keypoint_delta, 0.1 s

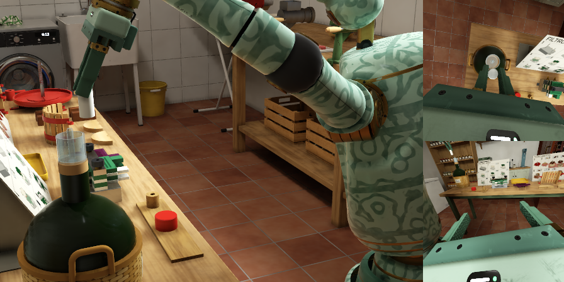R 330 465 1719, -84 7 -54, -54 -13 83, 110. L -199 194 851, -40 91 -12, -31 -1 95, 22. Base. Camera 603, -1 32 95, 100 2 0

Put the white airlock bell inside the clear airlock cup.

R500500500 L489501497501500495499500503 B500500500
